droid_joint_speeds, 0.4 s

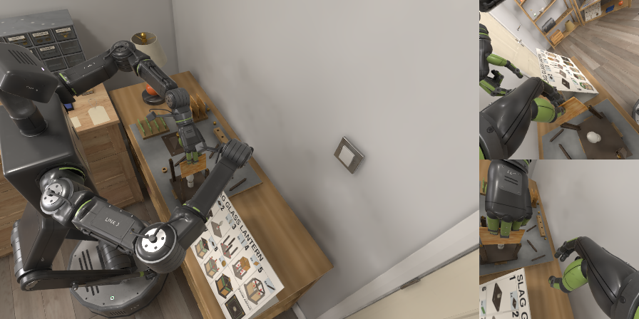R joints 114 59 -103 91 -65 62 159, 523 -262 343, 0 1 -100, 65 76 1, 41, tips 15 19 124, 24 75 126, 6 75 125, -10 41 65, -22 39 59. L joints 101 13 -96 91 114 -47 -20, 419 -130 284, -1 -7 -100, 2 100 -7, 0, tips 15 -42 124, 23 -55 125, 6 -55 125, -10 -40 61, -20 -38 55. Torso joints 432. Base. Camera 192 -756 1130, 36 51 -78, 86 -50 8

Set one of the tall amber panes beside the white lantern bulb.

[0.00, 0.00, 0.00, 0.00, 0.00, 0.00, 0.00, 0.57, 0.000, 0.000, 0.000, 0.000, 0.000, 0.000, 0.000, 0.000, 0.000, 0.000, 0.000, 0.000, 0.000, 0.000, 0.000, -0.05, -0.03, -0.01, -0.03, -0.02, 0.01, -0.03, 1.00, 0.000, 0.000, 0.000, 0.000, 0.000, 0.000, 0.000, 0.000, 0.000, 0.000, 0.000, 0.000, 0.000, 0.000, 0.000, 0.000, 0.000, 0.000, 0.000]
